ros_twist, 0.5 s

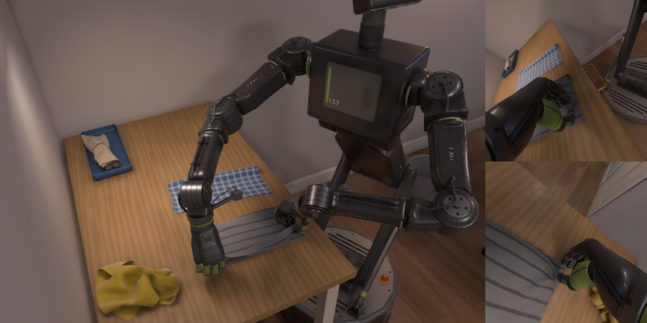R 600 -97 811, -17 -31 -94, 45 82 -35, 18, tips 15 31 124, 21 64 126, 4 64 126, -13 63 122, -28 66 109. L 356 7 811, -1 -1 -100, 39 92 -1, 31, tips 15 -24 124, 21 -69 126, 4 -70 125, -13 -70 122, -28 -72 109. Base. Camera 1063 440 1672, -59 -53 -60, -65 76 -4

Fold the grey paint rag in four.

right_twist: {linear: {x: 0.006, y: 0.012, z: 0.044}, angular: {x: 0.00, y: 0.00, z: 0.00}}
right_gripper: {position: 0.018}
right_thumb: {thumb_x: 0.000, thumb_y: 0.000, thumb_z: 0.000}
right_index: {index_x: 0.000, index_y: 0.000, index_z: 0.000}
right_middle: {middle_x: 0.000, middle_y: 0.000, middle_z: 0.000}
right_ring: {ring_x: 0.000, ring_y: 0.000, ring_z: 0.000}
right_little: {little_x: 0.000, little_y: 0.000, little_z: 0.000}
left_twist: {linear: {x: 0.000, y: 0.003, z: 0.050}, angular: {x: 0.00, y: 0.00, z: 0.00}}
left_gripper: {position: 0.031}
left_thumb: {thumb_x: 0.000, thumb_y: 0.000, thumb_z: 0.000}
left_index: {index_x: 0.000, index_y: 0.000, index_z: 0.000}
left_middle: {middle_x: 0.000, middle_y: 0.000, middle_z: 0.000}
left_ring: {ring_x: 0.000, ring_y: 0.000, ring_z: 0.000}
left_little: {little_x: 0.000, little_y: 0.000, little_z: 0.000}
cmd_vel: {linear: {x: 0.000, y: 0.000}, angular: {z: 0.000}}
